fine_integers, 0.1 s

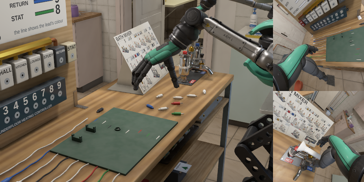R 520 -346 251, 0 0 -100, 100 -6 0, 60, tips 15 9 124, 24 84 125, 6 84 125, -10 40 66, -21 39 59. L 312 494 273, 1 0 -100, -88 -47 -1, 96, tips 15 12 123, 21 -106 124, 4 -106 125, -13 -107 122, -28 -104 102. Base. Camera -128 1410 648, 45 -81 -36, -88 -48 0
51968,-34568,25084,22832,21555,-49,5968,1478,942,12401,2401,8384,12548,647,8437,12520,-991,4046,6576,-2102,3931,5937,31225,49361,27330,-26939,16075,-118,9600,1503,1198,12309,2110,-10567,12423,399,-10621,12529,-1255,-10690,12154,-2814,-10438,10221,0,0,0

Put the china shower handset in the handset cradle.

48858,-34595,28153,22837,21548,-62,5950,1488,981,12395,2398,8398,12548,643,8453,12522,-993,4022,6509,-2151,3925,5865,31191,49363,27339,-26939,16076,-126,9600,1503,1197,12309,2111,-10564,12424,399,-10617,12531,-1255,-10692,12153,-2813,-10436,10223,-5,-22,1
